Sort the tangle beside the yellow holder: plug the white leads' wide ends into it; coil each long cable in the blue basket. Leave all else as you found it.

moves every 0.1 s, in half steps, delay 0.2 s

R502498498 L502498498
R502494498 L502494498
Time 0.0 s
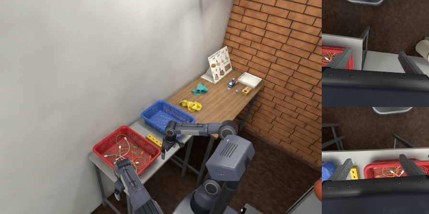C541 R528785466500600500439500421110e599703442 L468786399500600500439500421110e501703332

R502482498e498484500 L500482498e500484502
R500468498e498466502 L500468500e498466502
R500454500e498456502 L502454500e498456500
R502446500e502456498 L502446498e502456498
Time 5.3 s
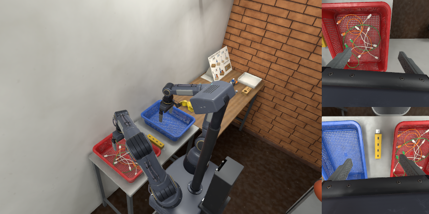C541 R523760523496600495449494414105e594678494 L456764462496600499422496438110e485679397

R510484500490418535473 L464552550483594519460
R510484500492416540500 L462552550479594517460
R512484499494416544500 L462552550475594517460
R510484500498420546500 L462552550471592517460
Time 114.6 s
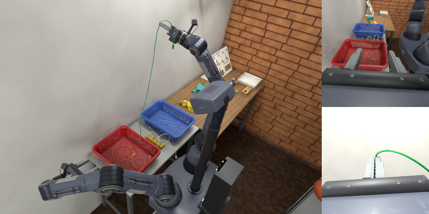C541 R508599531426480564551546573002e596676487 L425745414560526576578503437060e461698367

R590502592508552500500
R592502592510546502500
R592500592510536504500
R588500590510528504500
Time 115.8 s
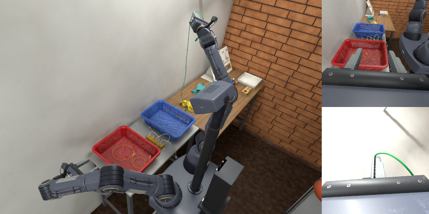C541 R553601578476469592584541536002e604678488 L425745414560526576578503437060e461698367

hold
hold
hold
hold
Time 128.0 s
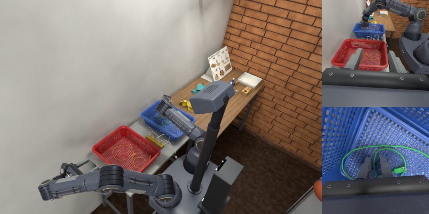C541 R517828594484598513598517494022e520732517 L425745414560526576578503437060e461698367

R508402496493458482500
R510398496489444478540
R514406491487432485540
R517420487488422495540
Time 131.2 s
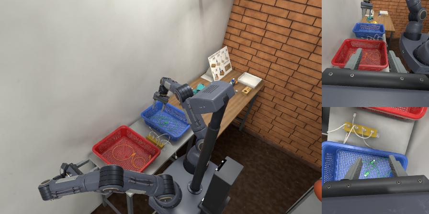C541 R504778554480596481407487534052e543689497 L425745414560526576578503437060e461698367

R410518414518470499500e457508438
R410518414516470499500
R410518416516472497500
R408520412516470497500
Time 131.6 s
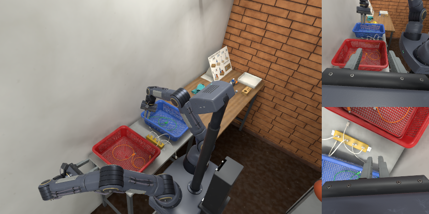C541 R483782535484598490402485510013e535690483 L425745414560526576578503437060e461698367

R408520412516470497500
R406518412516470497500e447542436
R408518414516470495500
R414518416514472495500
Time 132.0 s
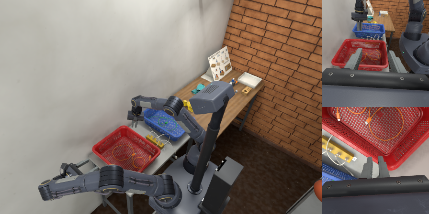C541 R462787516488599499402488486013e524697470 L425745414560526576578503437060e461698367

R412520416514470495500
R414522420514472493500
R431536439512478495500
R452556460508484498500
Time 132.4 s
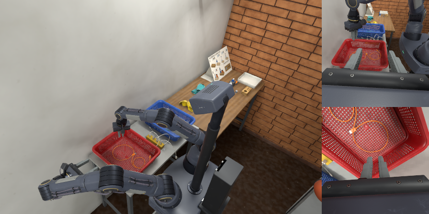C541 R442791497492599508407496463013e513710460 L425745414560526576578503437060e461698367

R475576485
R490590502500498500500
R496592510
R496586508e480556503
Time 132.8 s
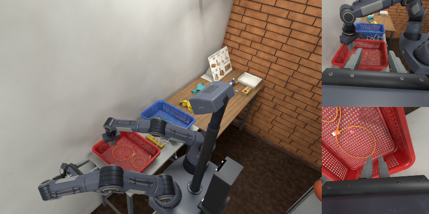C541 R432805490494599512411500455013e506724460 L425745414560526576578503437060e462698367

R498564508
R500540504
R502518502
R504504502
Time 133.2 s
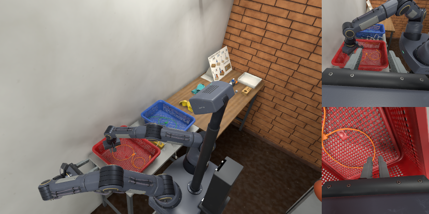C541 R431822492494599512411500454013e502733460 L425745414560526576578503437060e462698367

hold
hold
hold
hold
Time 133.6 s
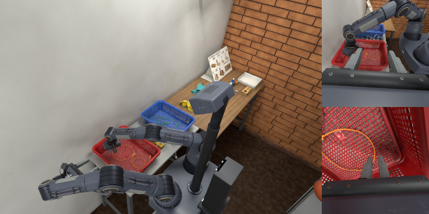C541 R431824492494599512411500454013e502733461 L425745414560526576578503437060e462698367

R502504502
R502514502
R502528504
R500538506
R500538508
R502534508
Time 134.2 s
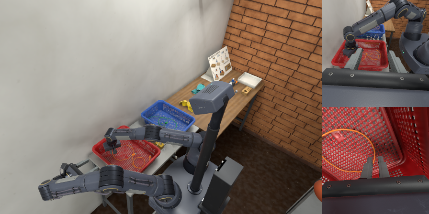C541 R431828492494599512411500454013e501737462 L425745414560526576578503437060e461698367

R502522504
R502516502
R502508502
R502502502
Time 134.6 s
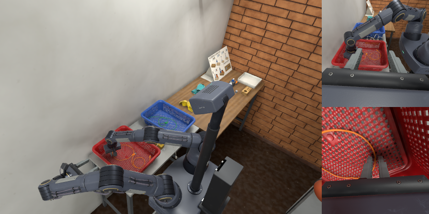C541 R430835494494599512411500454013e500742463 L425745414560526576578503437060e462698367

hold
hold
R502498500500498500487
hold
hold
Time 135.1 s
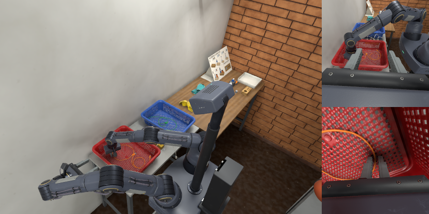C541 R430836494494599512411500454013e500742464 L425745414560526576578503437060e462698367

hold
hold
hold
hold
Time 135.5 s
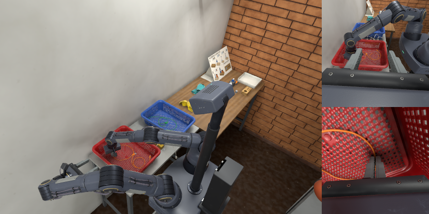C541 R430836494494599512411500454002e500742464 L425745414560526576578503437060e461698367

hold
R504490500
R506478498500502502500
R512456495500504502500
R520436493498508500500
R532412493494520498500
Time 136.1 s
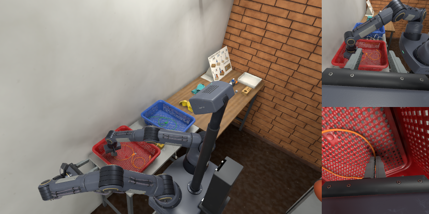C541 R431831493493599512411499455002e501737462 L425745414560526576578503437060e462698367

R548394496490532498500
R558378495488540499500e541408484
R564372493488544497500
R564370493490544494500
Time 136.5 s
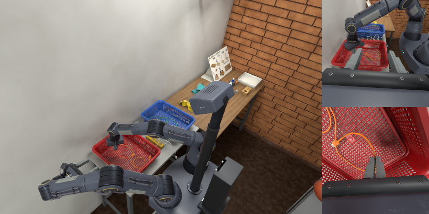C541 R440809492495600507403497475002e508718459 L425745414560526576578503437060e462698367

R562370495490542496500
R560370495494538496500
R558368495496532498500e557440483
R558366495498530498500
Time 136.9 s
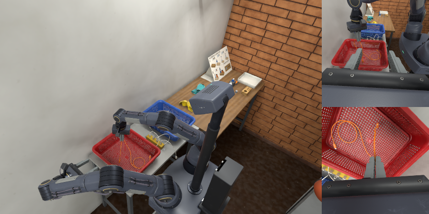C541 R453781491499600501400499507002e521700456 L425745414560526576578503437060e461698367

R556368495500528498500
R554366495500528500500
R554366495500528504500
R554368497502528510500
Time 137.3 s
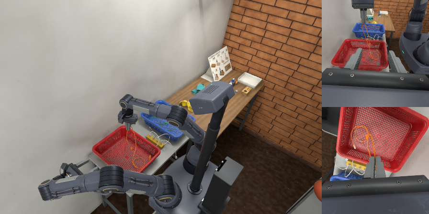C541 R464752489499600500404499528002e535688454 L425745414560526576578503437060e461698367

R554368495503530516500e571462487
R554374495503528522500e575466486
R552374496503526526500e582470494
R546368496501528530500e580474500
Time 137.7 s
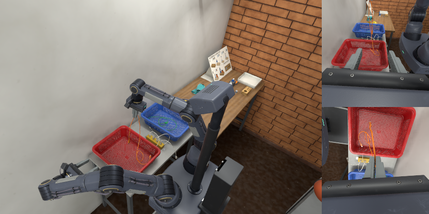C541 R476724488487599503413487548002e552679452 L425745414560526576578503437060e461698367

R538366496500528536500e572480503
R524360499500528544500e564486503
R512356499498526550500e556490503
R504356500497524554500e546492504
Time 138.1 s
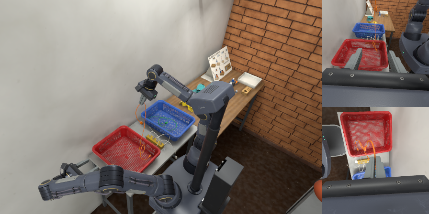C541 R483694488461592509432465565002e569675452 L425745414560526576578503437060e461698367

R502352500495524558500e542496504
R502348500493522564500e540498502
R502348500491520566500
R502348500489516569500
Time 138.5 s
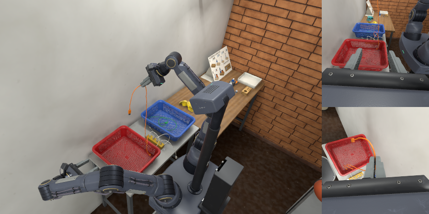C541 R484661488428567516466445576002e579674453 L425745414560526576578503437060e461698367

R500346500491514572500
R500344500496508576500
R502338498500504582500
R504344500504500580500
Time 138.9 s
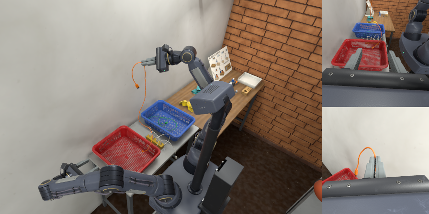C541 R483627487405522521505443582002e586673453 L425745414560526576578503437060e461698367

R504352500506498578500
R504388500505500560500
R504432500504500538500
R504466498505500520500
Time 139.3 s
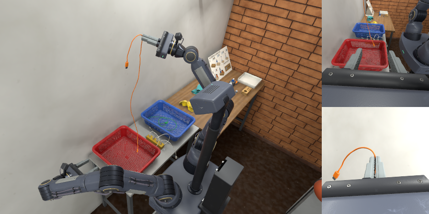C541 R484597488407470521534452581002e586673454 L425745414560526576578503437060e461698367

hold
hold
hold
hold
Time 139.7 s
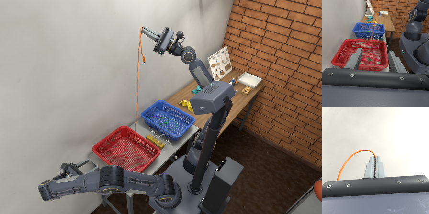C541 R484593487410462520538453580002e585673455 L425745414560526576578503437060e461698367

hold
R506500500
R508500500
hold
